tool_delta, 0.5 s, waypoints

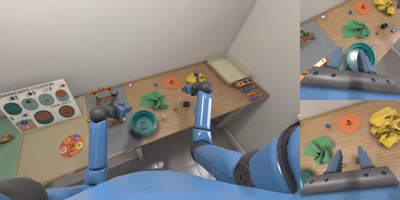R 257 684 563, -15 77 62, 97 -2 26, 44. L -140 640 387, 35 72 60, 88 -2 -48, 44. Base. Camera 891, 0 83 56, 100 0 0

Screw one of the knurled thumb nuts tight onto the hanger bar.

R436457545508452484500 L470367478514464476500 B500500500
